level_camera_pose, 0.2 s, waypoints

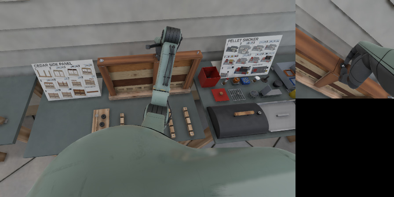R 64 614 652, -1 100 2, -11 -3 99, 6, tips 23 38 129, 24 73 131, 8 53 81, -13 50 73. Base. Head -24 60. Camera 1688, 0 87 50, 100 0 0
R516654413499600502489497599006t500500500i500500500m500500500r500500500 B500500500 E500500

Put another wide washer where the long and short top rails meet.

R516655413500600502490498599002t499503499i500497499m500500499 B500500499 E503500
